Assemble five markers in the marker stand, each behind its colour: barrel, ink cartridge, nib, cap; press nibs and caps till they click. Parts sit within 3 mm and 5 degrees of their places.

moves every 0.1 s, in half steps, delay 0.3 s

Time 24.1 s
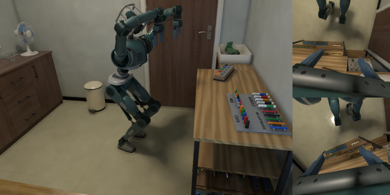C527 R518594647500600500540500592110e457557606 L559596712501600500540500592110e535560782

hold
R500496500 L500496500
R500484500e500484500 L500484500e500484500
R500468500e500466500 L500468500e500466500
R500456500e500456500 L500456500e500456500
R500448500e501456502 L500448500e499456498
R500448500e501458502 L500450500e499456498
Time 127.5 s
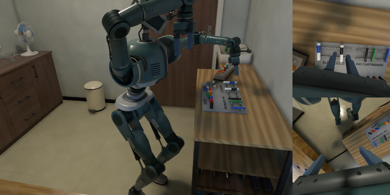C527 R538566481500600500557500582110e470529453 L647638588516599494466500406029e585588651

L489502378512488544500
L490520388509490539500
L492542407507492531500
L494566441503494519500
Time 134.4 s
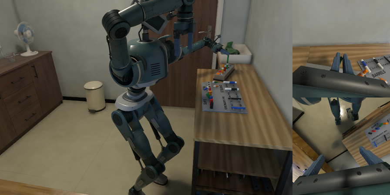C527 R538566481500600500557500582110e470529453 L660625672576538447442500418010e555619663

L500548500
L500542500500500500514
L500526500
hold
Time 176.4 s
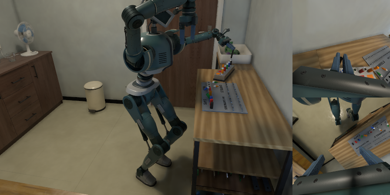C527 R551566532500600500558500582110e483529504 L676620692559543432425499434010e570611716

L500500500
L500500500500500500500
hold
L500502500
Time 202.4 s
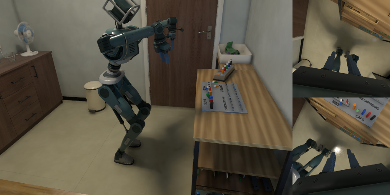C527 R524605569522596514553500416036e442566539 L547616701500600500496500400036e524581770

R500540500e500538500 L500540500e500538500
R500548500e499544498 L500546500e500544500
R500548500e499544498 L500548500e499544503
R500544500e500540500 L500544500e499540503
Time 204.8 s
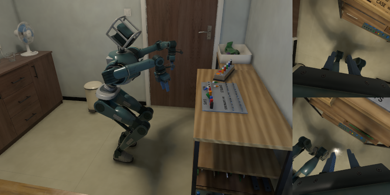C527 R524654569522596514553500415036e441615538 L547665701500600500496500400036e524630771

R500536500e500536500 L500534500e500536500
R500536500e500536500 L500536500e500536500
R500534500e500534500 L500536500e500536500
R500534500e500534500 L500534500e500534500
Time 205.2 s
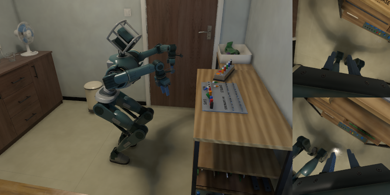C527 R524662569522596514553500415036e441623538 L547672701500600500496500400036e524638771

R500536500e500534500 L500536500e500536500
R500536500e500534500 L500534500e500534500
R500534500e500534500 L500534500e500534500
R500534500e500534500 L500534500e500534500
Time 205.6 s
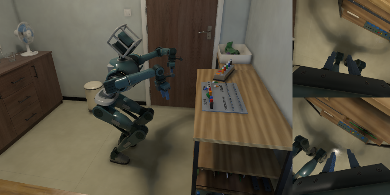C527 R524668569522596514553500415036e441628538 L547679701500600500496500400036e524643770

R500534500e500534500 L500534500e500534500
R500532500e500534500 L500532500e500534500
R500534500e500534500 L500534500e500534500
R500534500e500534500 L500534500e500534500
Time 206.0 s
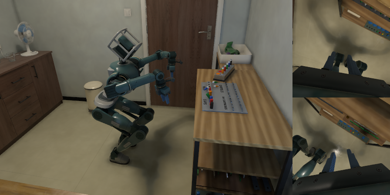C527 R524677569522596514553500415036e441638538 L547687701500600500496500400036e524653771

R500532500e501534502 L500534500e500534500
R500528500e501534502 L500528500e499534498
R500522500e501530502 L500522500e501528497
R500514500e500518500 L500514500e498518501
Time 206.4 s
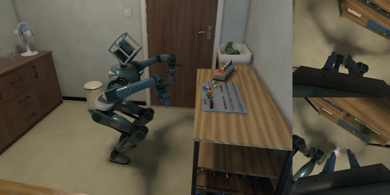C527 R524684569522596514553500415036e441645538 L547695701500600500496500400036e524660770

Le500508500
hold
R500502500
hold
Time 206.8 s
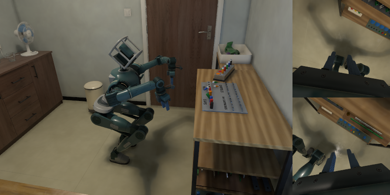C527 R524688569522596514553500416036e441649539 L547699701500600500496500400036e524664770

hold
R494536500504516505500e498522492
R487570500509532510500e496544487
R483600499514544512500e488566483
R481614500516552512500
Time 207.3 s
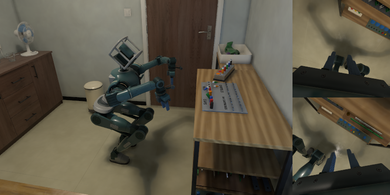C527 R524689569522596514552501415036e441651538 L547699701500600500496500400036e524664770

R479622500520556510500
R480620502522556510500
R482620502521556508500
R482620502523554505500
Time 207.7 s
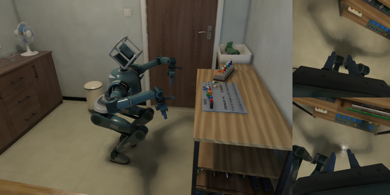C527 R521708569519597517525512404036e439661536 L547699701500600500496500400036e524664770

R482620502524554503500
R483620499523554499500
R485618499522554497500
R485618499522554495500e494524500 Le502500499
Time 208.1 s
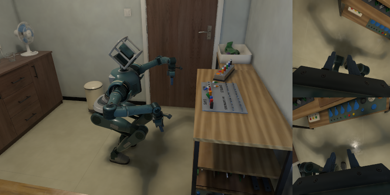C527 R517734570522594525484529406036e433670535 L547699701500600500496500400036e524664770

R487620498520554491500e506524500 Le502500499
R488614495518552490500e519524500
R491584497514540491500e521520501
R496554499508526493500e518520503
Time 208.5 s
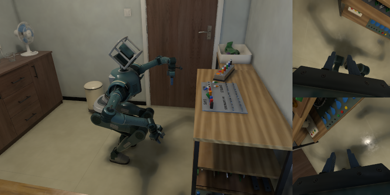C527 R513760570534589529449544426036e430676535 L547699701500600500496500400036e524664770

R497540497506520494500e511520503
R495542497506518494500e503526503 L500502500
R495542497504518494500
R496538499505518496500
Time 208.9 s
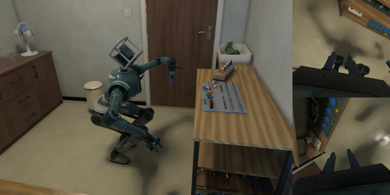C527 R511779569548584526433554449036e434680535 L547699701500600500496500400036e524664770

R496532499505516496500
R497526497503512497500
R497524499503510495500
R498524501503510495500
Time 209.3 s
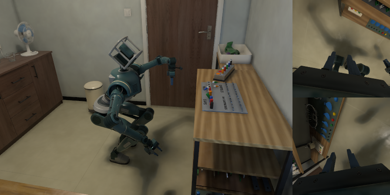C527 R510787569554581523430559460036e434687536 L547699701500600500496500400036e524664770

R495526497501512497500
R497522497501512497500
R497522497503510497500
R497524497503510497500
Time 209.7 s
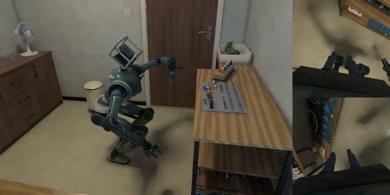C527 R509793569559578521429562468036e430694538 L547699701500600500496500400036e524664770

R497524499503510495500
R497532499503514495500
R495554497505524490500
R490578495506534486500
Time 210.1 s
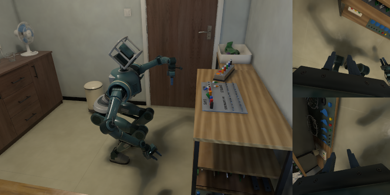C527 R508799569562577517427564476036e423704542 L547699701500600500496500400036e524664770

R484584490506538486500
R487576492505536488500
R490554495501524491500
R494526500501512496500
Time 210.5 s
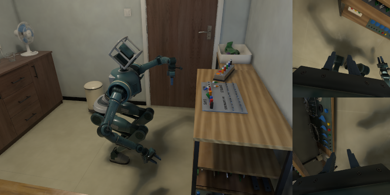C527 R507809568569572509429570489036e414720554 L547699701500600500496500400036e524664770

R500506500
hold
hold
R489524512498492501480
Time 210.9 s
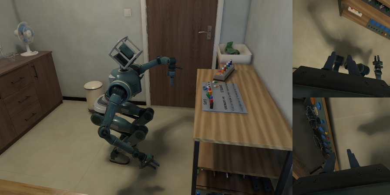C527 R505820567574567497433574504036e409733572 L547699701500600500496500400036e524664770

R476552523499486503500
R469568527501484502500e532508490
R467570528501484502500e544508486
R464572526499482504500e551510490
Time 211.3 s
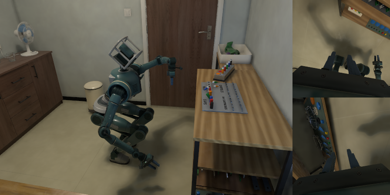C527 R503824569574567499433574501028e410734572 L547699701500600500496500400036e524664770

R463574529499482504500e558516498
R464574531499482504500e564522509
R463572529499482503500e569528524
R464566524499484503500e567532539
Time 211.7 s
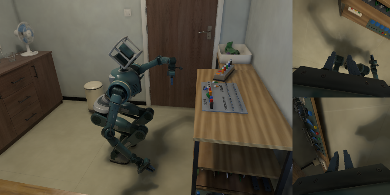C527 R497838574573568507432573494016e418736570 L547699701500600500496500400036e524664770

R471556520499486504500e563534553
R485532511e540522540
Re514508517
hold
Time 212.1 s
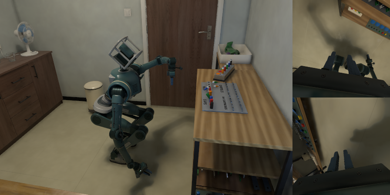C527 R489853580570569516432572485016e432742575 L547699701500600500496500400036e524664770

hold
R498502501500498500500
hold
R500500500500500500500
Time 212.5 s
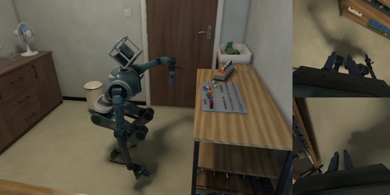C527 R487857581569570519432571482016e437745581 L547699701500600500496500400036e524664770

R500500500e505498490
Re511496488
hold
Re513498496
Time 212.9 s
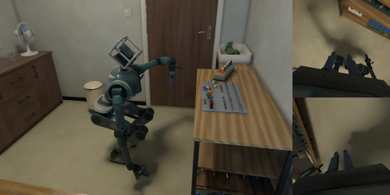C527 R487857582569570519432571482016e438745581 L547699701500600500496500400036e524664770

hold
Re520498496
hold
Re518498498
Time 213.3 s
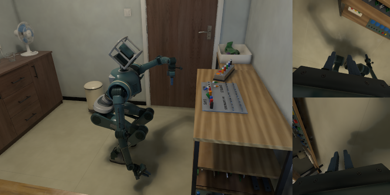C527 R487857582569570519432571482016e441744579 L547699701500600500496500400036e524664770

Re519498500
Re520498502
hold
Re516500505
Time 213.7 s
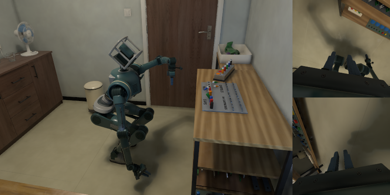C527 R487857581569570519432571482016e445744579 L547699701500600500496500400036e524664770

hold
Re519500507
hold
R503500501500500500520e520500508
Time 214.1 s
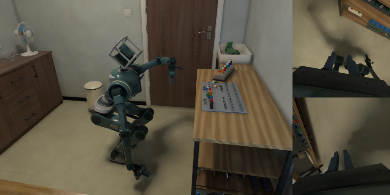C527 R487857582568570519432571482016e448744580 L547699701500600500496500400036e524664770

R501488496497494503500
R503466489494486506500
R503452484493480511500e538434410
R507436483492472513500e526416397
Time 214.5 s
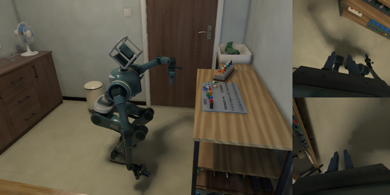C527 R487857582568570519432571482021e450744581 L547699701500600500496500400036e524664770

R510416478488466514500e509396390
R510400474484460516500e488382392
R512390471480452515500e467376405
R513386468479450513500e463382424
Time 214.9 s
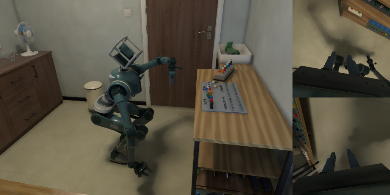C527 R488847578560576524431565468036e458730563 L547699701500600500496500400036e524664770

R512394471480456511500e470394447
R509404476482460508500
R508430485487470504500
R506458492492482502500
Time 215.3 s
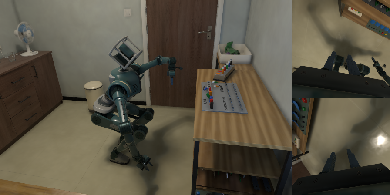C527 R491822571541587529442549435036e451699540 L547699701500600500496500400036e524664770

R501478497496490501500
R502480499498492501500
R501480497496494501500
R506480492494494500500
